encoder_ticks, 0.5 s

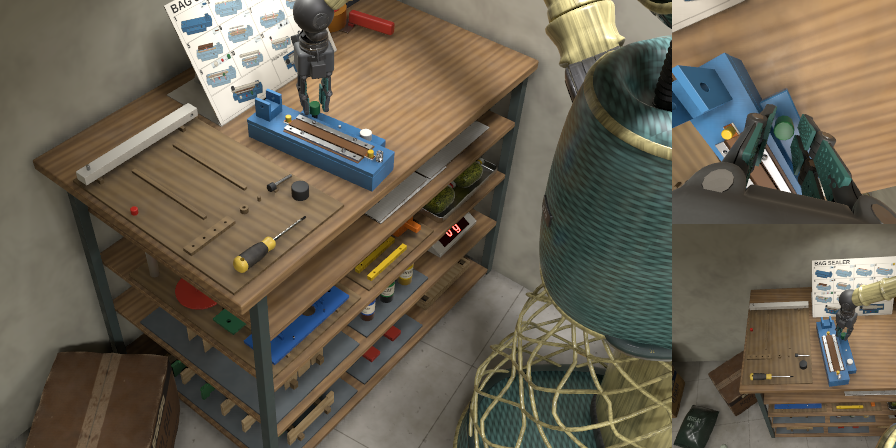R joints 153 47 1 113 -60 -49 -81, 624 -485 83, 0 0 -100, -97 -23 0, 31. Torso joints 581. Base. Camera 601 1131 1276, -1 -71 -70, -100 1 0
3793,2580,2054,3336,1369,1486,1131,31,581,0,0,2048

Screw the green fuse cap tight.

3791,2579,2054,3334,1371,1487,1134,17,581,0,0,2048
